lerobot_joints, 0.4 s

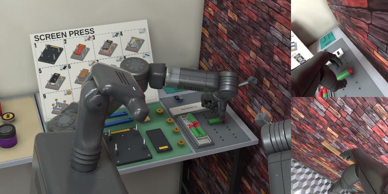R joints 114 42 -70 104 -106 98 -123, 538 -171 241, 0 0 -100, 100 0 0, 96, tips 15 -12 123, 21 106 124, 4 106 125, -13 107 122, -28 104 102. L joints 107 41 -102 66 61 -95 115, 644 424 43, 10 0 -99, -3 -100 -1, 43, tips 15 -18 124, 24 -76 126, 7 -76 126, -10 -40 66, -21 -39 59. Torso joints 169. Base. Camera -88 -788 1017, 29 78 -55, 94 -34 1
{"right_j1.pos": 114.0, "right_j2.pos": 42.1, "right_j3.pos": -69.5, "right_j4.pos": 103.8, "right_j5.pos": -106.0, "right_j6.pos": 97.9, "right_j7.pos": -122.6, "right_grip.pos": 100, "right_thumb_x.pos": 14.9, "right_thumb_y.pos": -12.0, "right_thumb_z.pos": 123.1, "right_index_x.pos": 21.1, "right_index_y.pos": 105.6, "right_index_z.pos": 124.2, "right_middle_x.pos": 3.9, "right_middle_y.pos": 106.3, "right_middle_z.pos": 125.3, "right_ring_x.pos": -12.6, "right_ring_y.pos": 106.7, "right_ring_z.pos": 121.6, "right_little_x.pos": -28.1, "right_little_y.pos": 104.3, "right_little_z.pos": 102.2, "left_j1.pos": 106.9, "left_j2.pos": 41.4, "left_j3.pos": -101.8, "left_j4.pos": 66.5, "left_j5.pos": 61.0, "left_j6.pos": -95.0, "left_j7.pos": 114.7, "left_grip.pos": 44, "left_thumb_x.pos": 15.2, "left_thumb_y.pos": -18.2, "left_thumb_z.pos": 124.4, "left_index_x.pos": 24.2, "left_index_y.pos": -75.8, "left_index_z.pos": 125.5, "left_middle_x.pos": 6.7, "left_middle_y.pos": -76.0, "left_middle_z.pos": 125.5, "left_ring_x.pos": -9.8, "left_ring_y.pos": -40.1, "left_ring_z.pos": 65.8, "left_little_x.pos": -21.0, "left_little_y.pos": -39.4, "left_little_z.pos": 59.3, "t1.pos": 169.0, "forward.pos": 0.0, "left.pos": 0.0, "turn_left.pos": 0.0}

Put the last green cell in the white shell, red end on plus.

{"right_j1.pos": 113.9, "right_j2.pos": 42.1, "right_j3.pos": -69.5, "right_j4.pos": 103.8, "right_j5.pos": -106.0, "right_j6.pos": 97.9, "right_j7.pos": -122.6, "right_grip.pos": 100, "right_thumb_x.pos": 14.9, "right_thumb_y.pos": -12.0, "right_thumb_z.pos": 123.1, "right_index_x.pos": 21.1, "right_index_y.pos": 105.6, "right_index_z.pos": 124.3, "right_middle_x.pos": 3.9, "right_middle_y.pos": 106.3, "right_middle_z.pos": 125.3, "right_ring_x.pos": -12.6, "right_ring_y.pos": 106.7, "right_ring_z.pos": 121.6, "right_little_x.pos": -28.2, "right_little_y.pos": 104.3, "right_little_z.pos": 102.2, "left_j1.pos": 106.5, "left_j2.pos": 40.9, "left_j3.pos": -101.7, "left_j4.pos": 65.5, "left_j5.pos": 61.1, "left_j6.pos": -95.3, "left_j7.pos": 115.3, "left_grip.pos": 44, "left_thumb_x.pos": 15.0, "left_thumb_y.pos": -18.2, "left_thumb_z.pos": 124.3, "left_index_x.pos": 24.2, "left_index_y.pos": -75.9, "left_index_z.pos": 125.5, "left_middle_x.pos": 6.7, "left_middle_y.pos": -76.0, "left_middle_z.pos": 125.5, "left_ring_x.pos": -9.8, "left_ring_y.pos": -40.1, "left_ring_z.pos": 65.9, "left_little_x.pos": -20.7, "left_little_y.pos": -39.4, "left_little_z.pos": 59.3, "t1.pos": 169.1, "forward.pos": 0.1, "left.pos": 0.0, "turn_left.pos": 0.0}
